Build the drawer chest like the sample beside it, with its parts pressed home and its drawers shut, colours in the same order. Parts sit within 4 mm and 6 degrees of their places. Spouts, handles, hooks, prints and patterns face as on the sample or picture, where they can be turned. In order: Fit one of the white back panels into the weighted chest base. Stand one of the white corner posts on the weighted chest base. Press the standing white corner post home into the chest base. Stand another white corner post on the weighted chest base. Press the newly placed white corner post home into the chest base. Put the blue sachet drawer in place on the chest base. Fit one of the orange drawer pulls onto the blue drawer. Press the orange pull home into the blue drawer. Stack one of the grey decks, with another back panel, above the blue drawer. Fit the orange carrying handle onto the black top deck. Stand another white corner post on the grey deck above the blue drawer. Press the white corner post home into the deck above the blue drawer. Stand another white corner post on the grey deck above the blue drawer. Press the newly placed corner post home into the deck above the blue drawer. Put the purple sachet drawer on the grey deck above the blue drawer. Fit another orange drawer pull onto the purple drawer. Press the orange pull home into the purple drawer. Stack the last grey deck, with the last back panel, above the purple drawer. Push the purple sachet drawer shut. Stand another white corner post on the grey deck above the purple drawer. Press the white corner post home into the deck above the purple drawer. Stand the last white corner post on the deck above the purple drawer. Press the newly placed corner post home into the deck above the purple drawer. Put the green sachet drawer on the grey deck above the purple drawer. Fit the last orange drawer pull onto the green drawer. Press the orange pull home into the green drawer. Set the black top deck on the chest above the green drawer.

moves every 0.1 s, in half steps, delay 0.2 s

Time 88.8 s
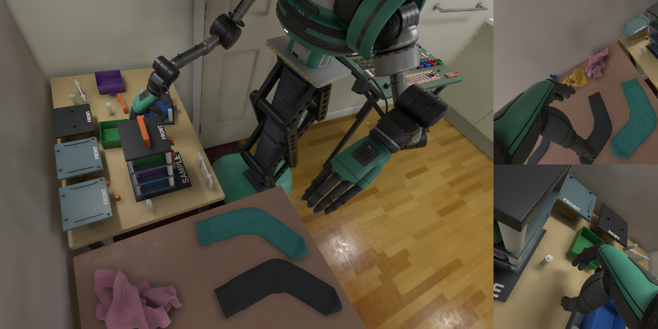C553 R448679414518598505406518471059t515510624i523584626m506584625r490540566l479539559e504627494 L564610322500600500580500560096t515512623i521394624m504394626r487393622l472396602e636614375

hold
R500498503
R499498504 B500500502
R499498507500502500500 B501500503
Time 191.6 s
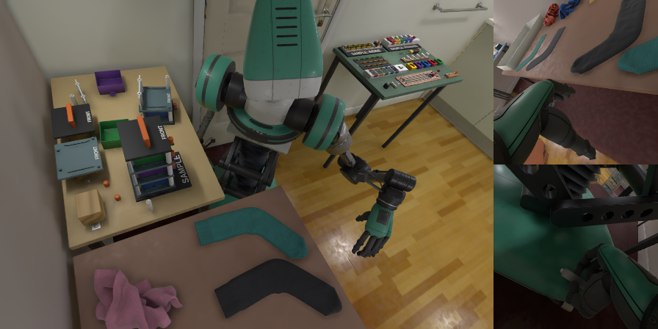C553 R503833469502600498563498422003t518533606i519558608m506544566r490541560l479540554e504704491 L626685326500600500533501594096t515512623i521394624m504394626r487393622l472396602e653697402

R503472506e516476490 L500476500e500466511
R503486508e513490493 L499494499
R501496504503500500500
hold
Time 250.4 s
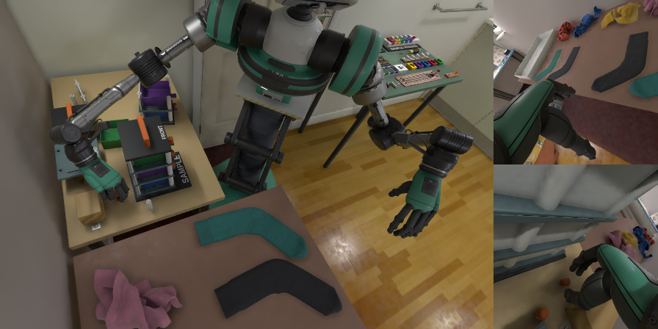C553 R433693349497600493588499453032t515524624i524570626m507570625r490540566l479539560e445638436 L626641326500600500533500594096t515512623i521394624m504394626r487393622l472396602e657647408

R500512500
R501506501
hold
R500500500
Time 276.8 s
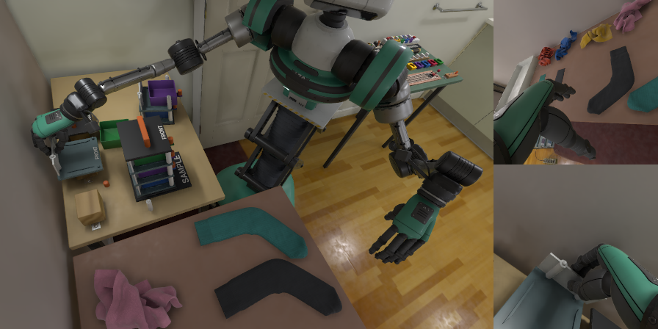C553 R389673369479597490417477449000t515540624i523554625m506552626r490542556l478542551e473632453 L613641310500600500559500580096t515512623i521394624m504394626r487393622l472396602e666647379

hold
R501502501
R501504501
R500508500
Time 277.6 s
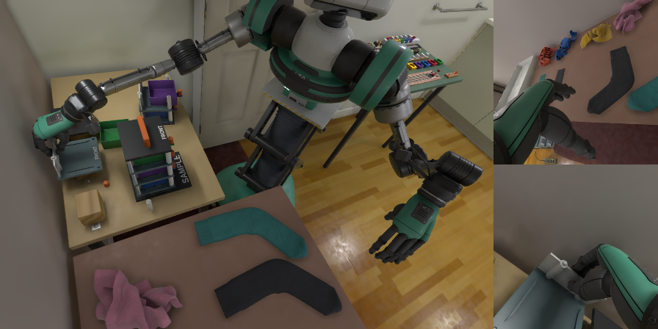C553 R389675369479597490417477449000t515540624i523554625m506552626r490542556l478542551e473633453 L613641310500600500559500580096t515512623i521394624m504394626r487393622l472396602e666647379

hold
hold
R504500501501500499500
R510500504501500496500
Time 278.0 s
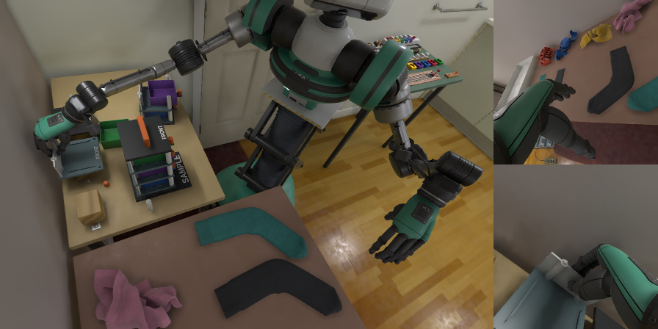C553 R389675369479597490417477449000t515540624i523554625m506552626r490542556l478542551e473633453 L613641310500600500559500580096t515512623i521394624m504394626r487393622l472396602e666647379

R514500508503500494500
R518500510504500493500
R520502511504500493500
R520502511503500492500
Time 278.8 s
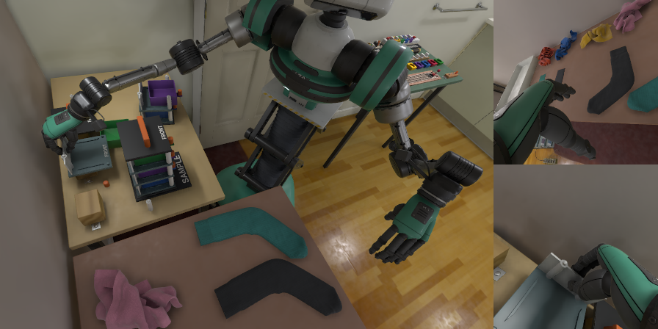C553 R396675372486599493416485448000t515540624i523554625m506552626r490542556l478542551e473635457 L613641310500600500559500580096t515512623i521394624m504394626r487393622l472396602e666647379

Rt499520492
hold
Rt500523490i498488495m499488494
R500508500t502532484i497484492m498483490
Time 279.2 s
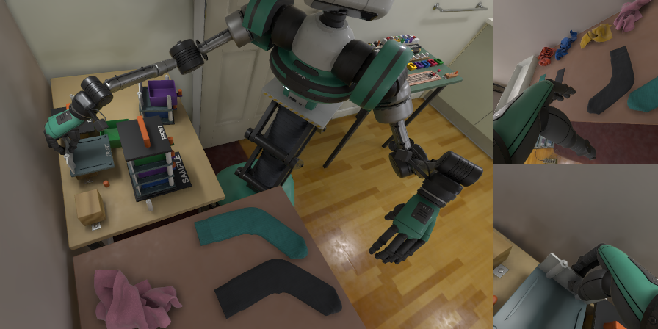C553 R396675373487599494416486448000t515540624i523554625m506552626r490542556l478542551e473635457 L613641310500600500559500580096t515512623i521394624m504394626r487393622l472396602e666647379

R500516503501500499500t502533483i497483492
R501526504503500497500
R503534506
R504540507504500496500
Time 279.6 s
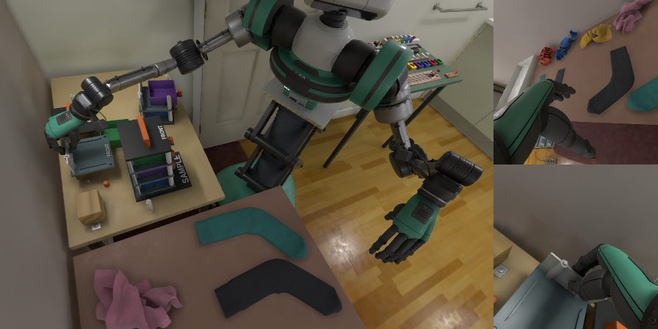C553 R396676373488599494416486448000t515541624i523554625m507552626r490542556l478542551e473635457 L613641310500600500559500580096t515512623i521394624m504394626r487393622l472396602e666647379

R503546508t505534482i496484492
R504548507507500496500
hold
R503546506
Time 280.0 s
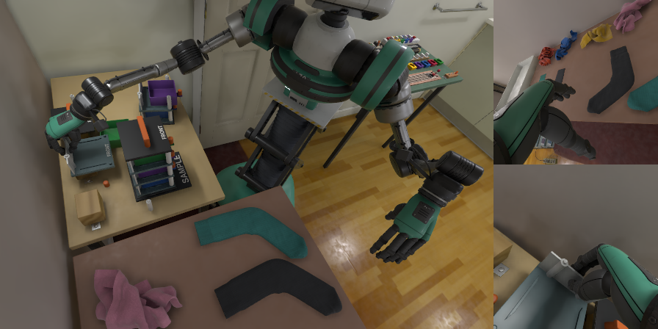C553 R396676373487599494416486448000t516542624i525555625m508553626r490542556l478542551e473635457 L613641310500600500559501580096t515512623i521394624m504394626r487393622l472396602e666647379

hold
R501544504t503529485i495484493
R500532503503500497500t502526487i496485494m497483491
R500520500500500497500t502523489i497487495m497485492
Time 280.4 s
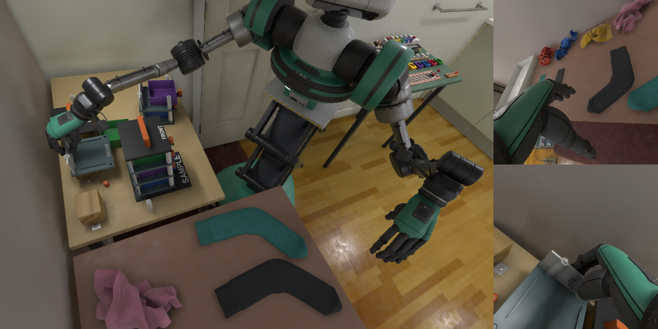C553 R396676373487599495416486448000t516543623i525556625m508554626r490542556l478542551e473635457 L613641310500600500559500580096t515512623i521394624m504394626r487393622l472396602e666647379

R499510499t502521491m498485493
R497502497500500500500t502520492i497488496m497486494
R499498496t501520492i497490496m496487494
R500496500t501520492i498491497m497489495
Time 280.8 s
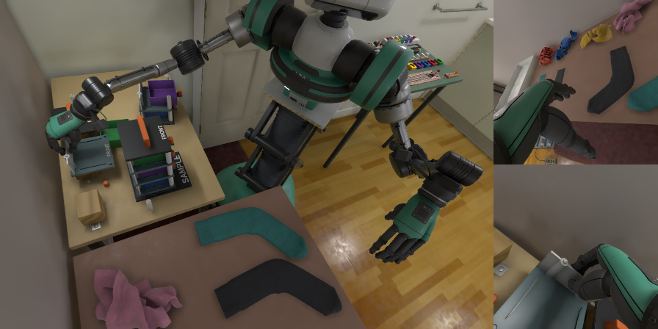C553 R396676373488599494415487448000t516542624i524555625m509553626r490542556l478542551e473636457 L613641310500600500560500580096t515512623i521394624m504394626r487393622l472396602e666648379

R499488504t502520492m500489494
R499476504t502519492
R499464504
R501452504
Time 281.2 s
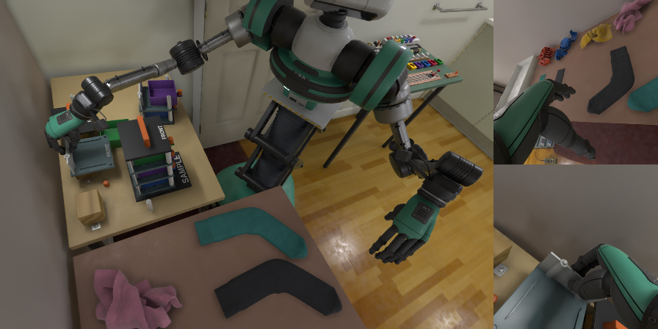C553 R396675373487599495416486448000t516541624i524555626m507553626r490542556l478542551e473635458 L613641310500600500559500580096t515512623i521394624m504394626r487393622l472396602e666647379

R501442518500500497500t501519492i498492497m498490495e484482518
R503432537501500496500
R503432559503502494500m498491495
R506440576504502493500
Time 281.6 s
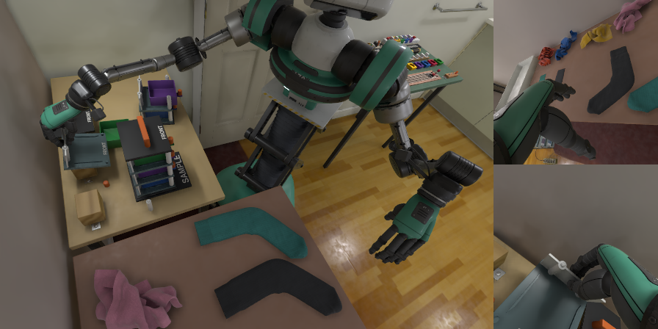C553 R396664376488599494415487448000t516540625i524555626m507553626r490542556l478542551e470632462 L613641310500600500559500580096t515512623i521394624m504394626r487393622l472396602e666647379

R509448588506504492500
R514456590507504490500
R520464593506506489500
R526474596507508487500
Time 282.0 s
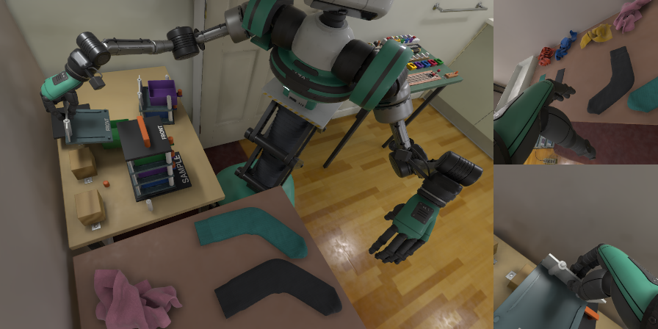C553 R398652393493600497414492450000t516540624i524555626m506552626r490542556l478542551e467630476 L613641310500600500559500580096t515512623i521394624m504394626r487393622l472396602e666647379

R533486598508510486500
R538494595507510484500
R543498593506510486500
R548498590506510486500t500520492m500492496
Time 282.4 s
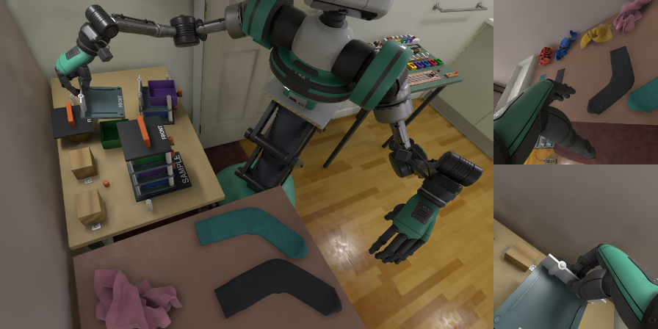C553 R404647413501600502411502455000t516540624i524555626m506552626r490542556l478542551e468628493 L613641310500600500559500580096t515512623i521394624m504394626r487393622l472396602e666647379

R554498588506510489500
R560496582506508489500
R564496578504506490500
R565498573504506493500
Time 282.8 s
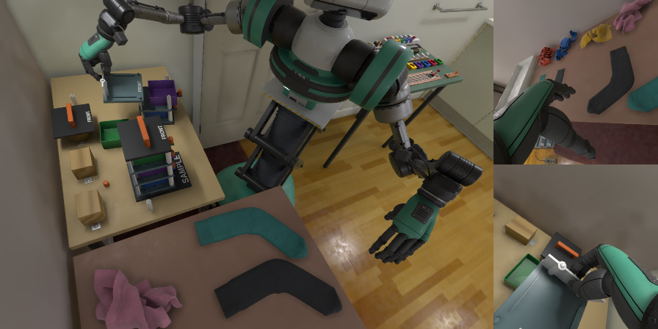C553 R414647432509599505408510462000t516540624i524555626m507553626r490542556l478542551e474627509 L613641310500600500559500580096t515512623i521394624m504394626r487393622l472396602e666647379

R558510564504506496500
R547524549501506496500
R525534528
R508538511
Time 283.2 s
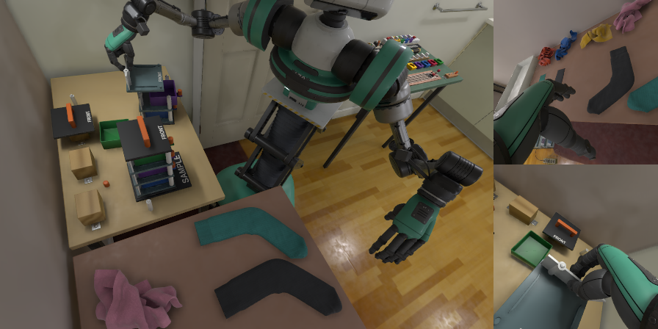C553 R427648447513599506407514466000t516540624i524555626m507553626r490542556l478542551e485638516 L613641310500600500559500580096t515512623i521394624m504394626r487393622l472396602e666647379

R500526503
hold
hold
hold
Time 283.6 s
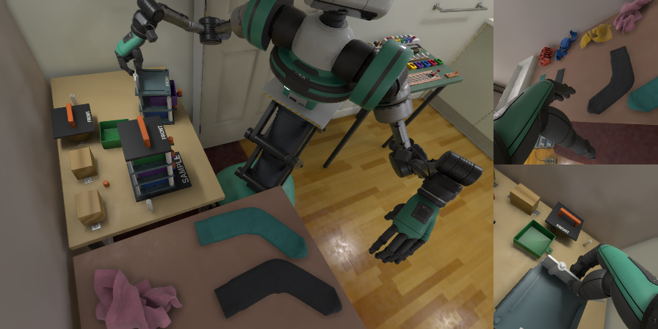C553 R430654449514599505407515467000t516540624i524555626m507553626r490542556l478542551e489640517 L613641310500600500559500580096t515512623i521394624m504394626r487393622l472396602e666647379

hold
hold
hold
Ri499493497
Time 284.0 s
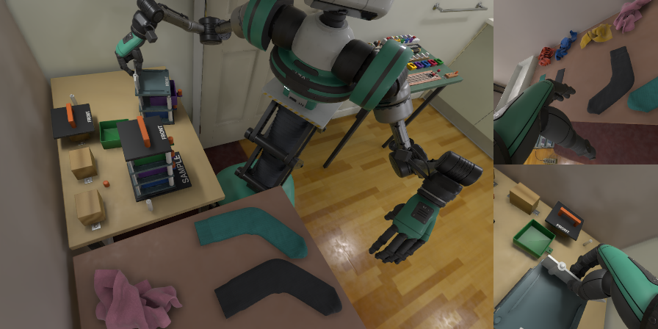C553 R430654449514599506407515467000t516540624i524555626m507553626r490542556l478542551e489640517 L613641310500600500559500580096t515512623i521394624m504394626r487393622l472396602e666647379

hold
hold
hold
R500498500500500497500
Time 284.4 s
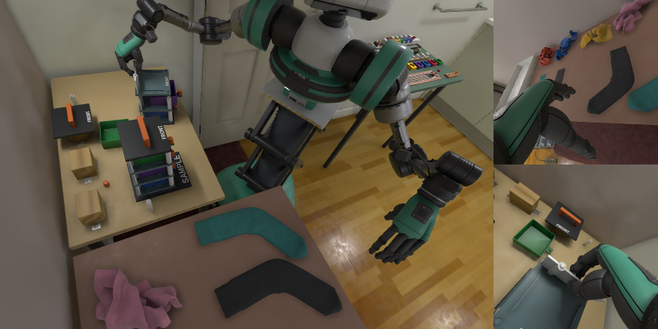C553 R430654449514599506407515467000t516540624i524555625m508553626r490542556l478542551e489640517 L613641310500600500559500580096t515512623i521394624m504394626r487393622l472396602e666647379

R500500500499498493500
R500502500499498493500
R500504500
R500506500
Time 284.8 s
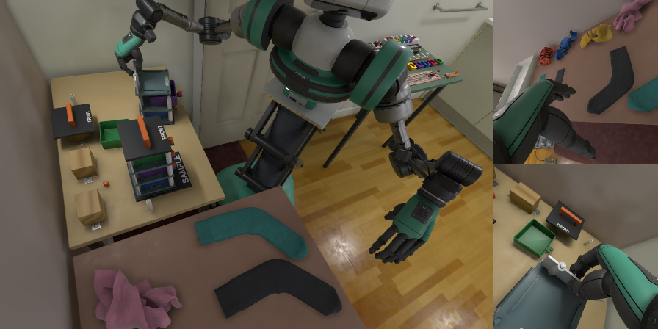C553 R430654449517598505407518467000t516540624i524555625m508553626r490542556l478542551e488640516 L613641310500600500559500580096t515512623i521394624m504394626r487393622l472396602e666647379

R501510501
R501514501500502503500
R504516501499500504500
R504510501
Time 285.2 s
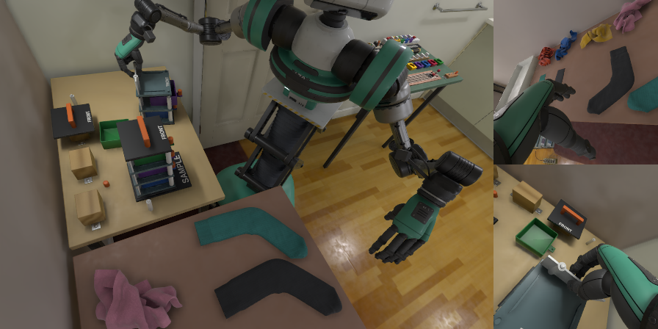C553 R430656450518598505408518467000t516540624i524555625m508553626r490542556l478542551e490641516 L613641310500600500559500580096t515512623i521394624m504394626r487393622l472396602e666647379

R501506501500500500500
hold
hold
R500502500t500516494i499496499m499494498
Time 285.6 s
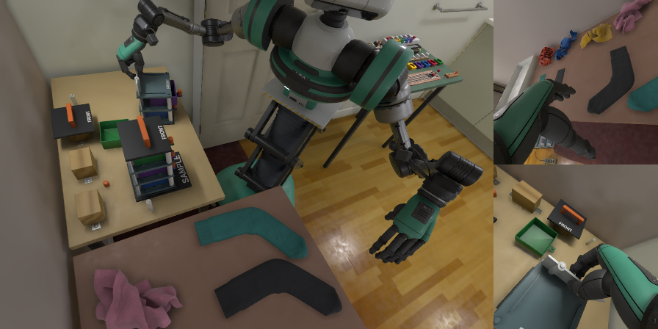C553 R430657450516599504407516467000t516540624i524555625m507553626r490542556l478542551e491642517 L613641310500600500559500580096t515512623i521394624m504394626r487393622l472396602e666647379

R500500500t500505498i500499499m499498499
R500500500t500499500i500501500m500501500
Rt500499500i500501500
R500498500t500499500i500502500m500502500
Rt500498500i500502500m500502500
Rt500495500i500506500m500507500r500499501l500499501
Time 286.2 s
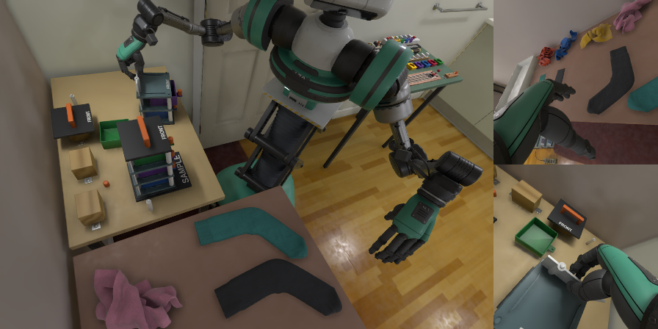C553 R430657450516599505407517467003t516538625i525557625m507555626r490542556l478542551e491642517 L613641310500600500559500580096t515512623i521394624m504394626r487393622l472396602e666647379

R500496500t499493499i500506500m500508499r500497503
R500478500i499504500m499506499r500498506l501498505e492488503
R499460501t500497500l501499503e482480501
R490444504501498501500r500500503l501499506
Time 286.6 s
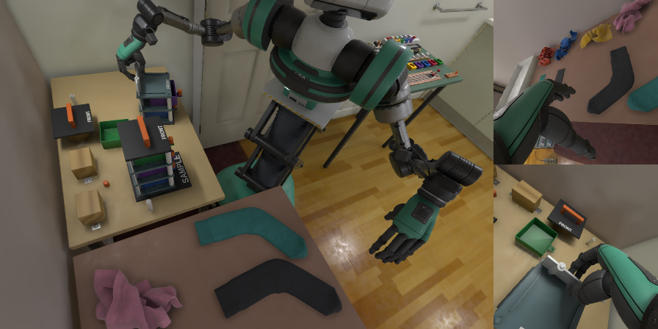C553 R430655450516599505407517467016t515531624i524563625m507562625r490540559l478540553e490641517 L613641310500600500559500580096t515512623i521394624m504394626r487393622l472396602e666647379

R479442510501496501500r500500502
R453460521501494504500r500500502l500499504
R428488535500490506500r500500502
R415510545501486507500r500500502l500500501
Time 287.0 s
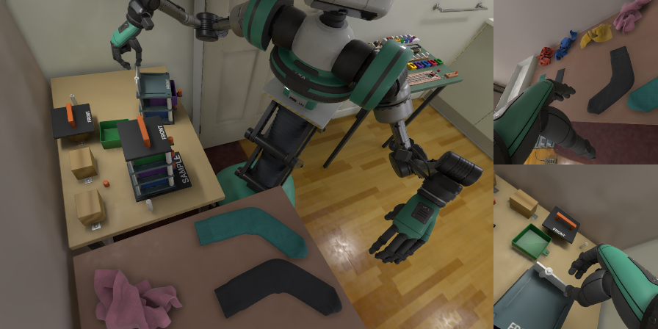C553 R425645452514599506408515464018t515530625i524563625m506563625r490540563l479539559e484636516 L613641310500600500559500580096t515512623i521394624m504394626r487393622l472396602e666647379

R415518551503484508500r500500502
R418516557504478510500
R425510564503474511500
R444498568503470511500
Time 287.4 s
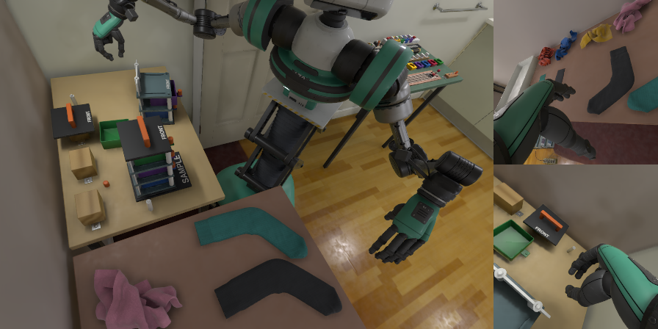C553 R407648463508599509412511453017t515530625i524563625m506563625r490540566l478539560e483634516 L613641310500600500559500580096t515512623i521394624m504394626r487393622l472396602e666647379

R469490568504468510500
R514488557506468508500
R558492541506470508500e545532523
R588498523506474506500e558542524
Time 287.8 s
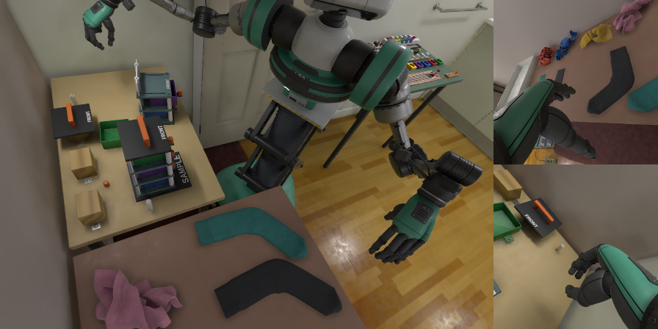C553 R400647477499599511425507434017t515530625i524563625m506563625r490540566l479539560e485634518 L612641310500600500559500580096t515512623i521394624m504394626r487393622l472396602e666647379

R600502510506480503500e564544518
R605506500504486501500e564542513
R600508496503488500500
R591512494503490497500
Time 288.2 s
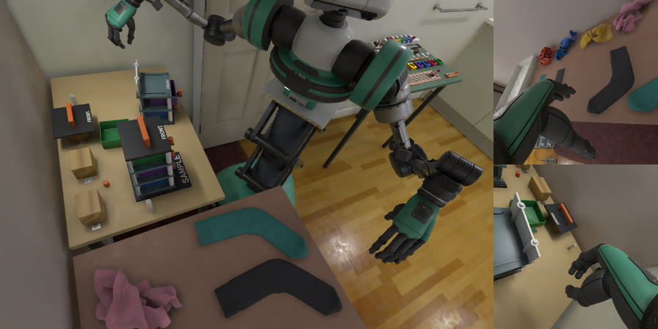C553 R420646480493599514436506424017t515530625i524563625m506563625r490540566l479539560e498643522 L613641310500600500559500580096t515512623i521394624m504394626r487393622l472396602e666647379

R576514494503492497500
R554524494
R530528496
R511518497
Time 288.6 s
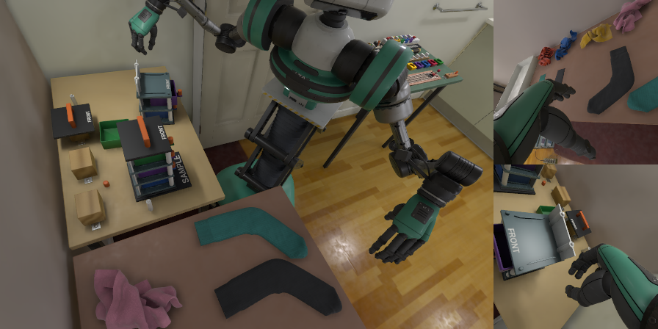C553 R436650479492598515440508420017t515530625i524563625m506563625r490540566l479539560e510649523 L613641310500600500559500580096t515512623i521394624m504394626r487393622l472396602e666647379

R503506500500498500500
hold
hold
hold
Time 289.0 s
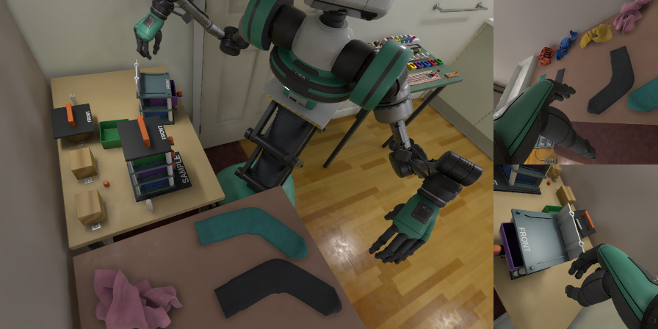C553 R437652479492598515441508420017t515530625i524563625m506563625r490540566l479539560e512651523 L613641310500600500559500580096t515512623i521394624m504394626r487393622l472396602e666647379

R499500499 L500496500
R499502499e504492501 L500490500e500490500
Re510486501 L500484500e500484503
Re516482501 L501478501e501476504
Re517482500 L501474501e503474503
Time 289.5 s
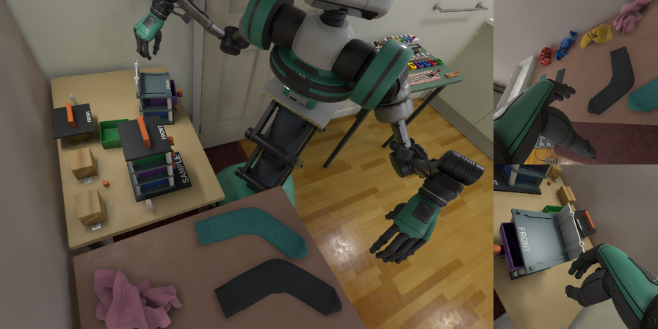C553 R437652478492598515441508420017t515530625i524563625m506563625r490540566l479539560e513649523 L613639310500600500559500580096t515512623i521394624m504394626r487393622l472396602e666645379

Re518478501 L500470500e503468503
Re520474500 L500466500e503464503
Re523470500 L500462500e501460504
Re523468500 L500460500e501458504
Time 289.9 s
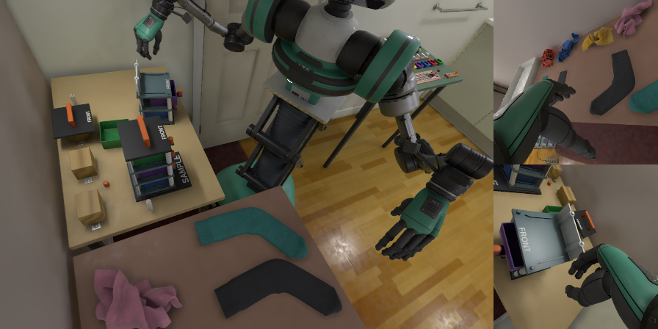C553 R437652479492598516441508420017t515530625i524563625m506563625r490540566l479539560e517644523 L613632310500600500559500580096t515512623i521394624m504394626r487393622l472396602e666639379

Re523466500 L500460500e501456504
Re521466499 L500460500e503456503
Re520466497 L500458500e501456501
R499500501e520466497 L500458500e501456501
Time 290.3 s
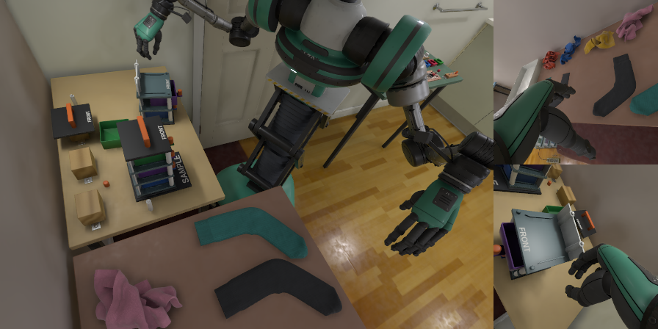C553 R437652479492598516441508420017t515530625i524563625m506563625r490540566l479539560e521637523 L613623310500600500560500580096t515512623i521394624m504394626r487393622l472396602e667629379

Re517464497 L499460499e501458504
Re517464497 L499464499e501460504
R500500500e514468497 L500468500e501464504
R500500500e511474497 L500470500e500470503
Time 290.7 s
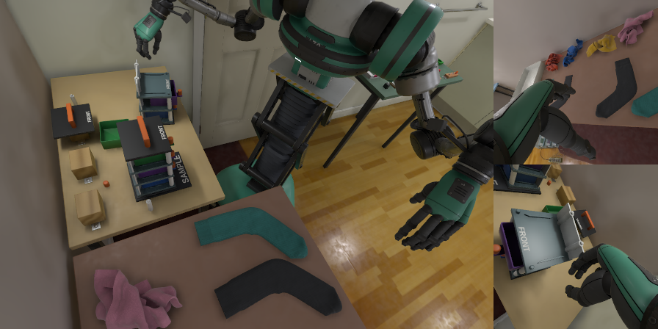C553 R437652479492598515441508420017t515530625i524563625m506563625r490540566l479539560e525630523 L613614310500600500560500580096t515512623i521394624m504394626r487393622l472396602e667620380

Re508480497 L500474500e501474501
Re507484499 L500480500e501480501
R500498500 L500486500e500486500
L500492500e500492500
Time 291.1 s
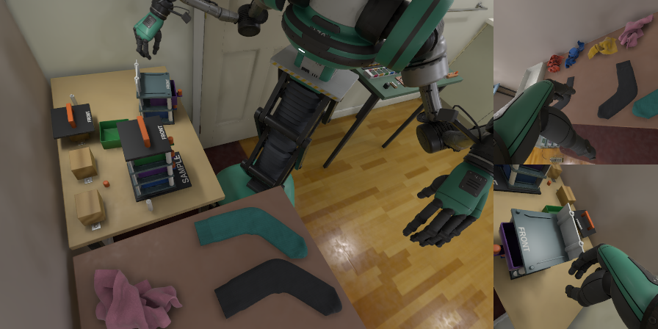C553 R437652479492598515441508420017t515530625i524563625m506563625r490540566l479539560e527625522 L613609310500600500559500580096t515512623i521394624m504394626r487393622l472396602e667614380

hold
hold
R496502504500486503500t500499500i500501500m500501500
R493508510501472507500
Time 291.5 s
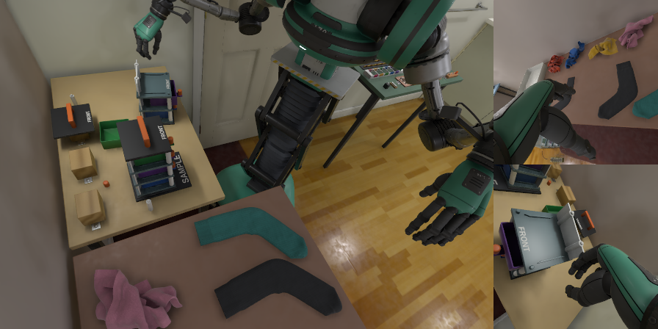C553 R437652479492598516441508420017t515530625i524563625m506563625r490540566l479539560e527624522 L613608310500600500559500580096t515512623i521394624m504394626r487393622l472396602e667613380

R490510513501466510500
R492510514500464511500
R496510513500464511500
R501508513501466510500
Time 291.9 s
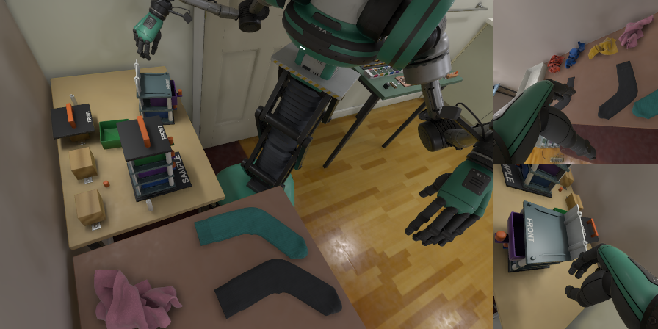C553 R435655481482598513461505408019t515529625i524564625m506564625r490540566l479539560e527622525 L613608310500600500559500580096t515512623i521394624m504394626r487393622l472396602e667613380

R510506513501466510500
R517504511499466510500
R534502511500466508500
R550498507501464510500
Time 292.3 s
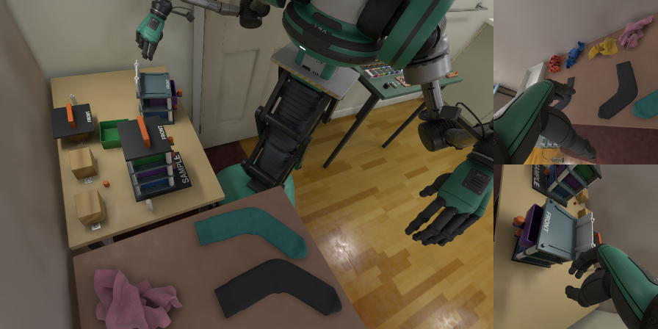C553 R437656483472596507485503401019t515529625i524564625m506564625r490540566l479539560e528619528 L613608310500600500559500580096t515512623i521394624m504394626r487393622l472396602e667613380

R565496497501464510500
R574498486501466510500
R579500469503468508500
R581504456504468510500
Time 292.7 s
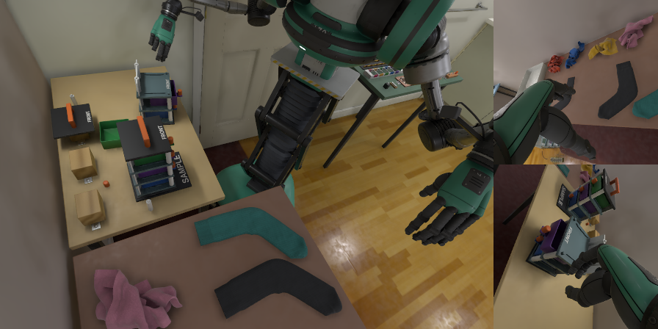C553 R449655483463593500511504401019t515529625i524564625m506564625r490540566l479539560e539617531 L613608310500600500559500580096t515512623i521394624m504394626r487393622l472396602e667613380

R579508446503468511500
R576512441501468510500
R564524448501474507500
R547534459501480504500
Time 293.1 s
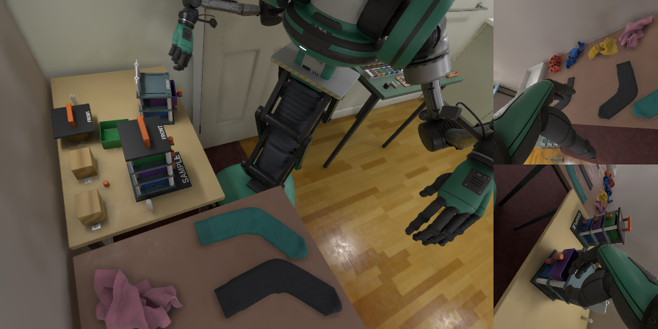C553 R466657471457590492533508406019t515529625i524564625m506564625r490540566l479539560e550615531 L613608310500600500559500580096t515512623i521394624m504394626r487393622l472396602e667613380

R525540477500488503500
R508538492e510508487
R501526499
R500508500
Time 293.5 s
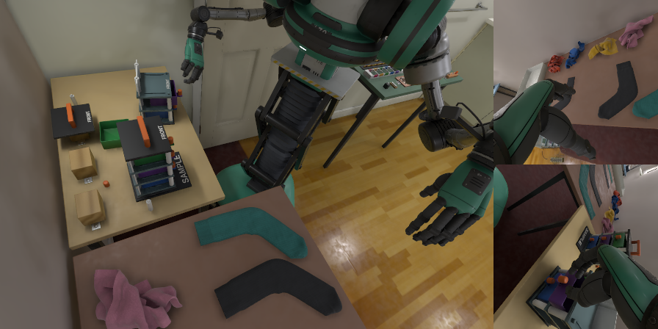C553 R472665465455589489542510410019t515529625i524564625m506564625r490540566l479539560e553616530 L613608310500600500559500580096t515512623i521394624m504394626r487393622l472396602e667613380

hold
hold
hold
R497508503
R497520506
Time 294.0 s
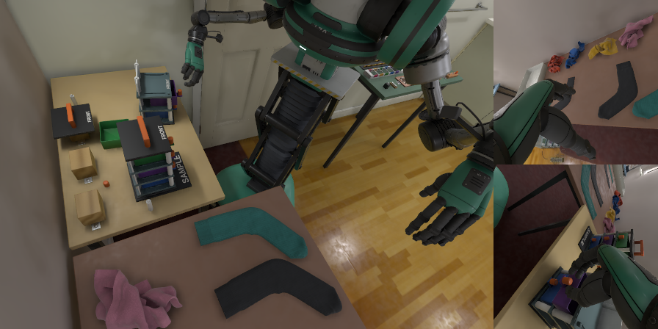C553 R472666465455589489542510410019t515529625i524564625m506564625r490540566l479539560e554616529 L613608310500600500559500580096t515512623i521394624m504394626r487393622l472396602e667613380

R500528503
R500530500e496498504
R499528499e492498506
R496524499
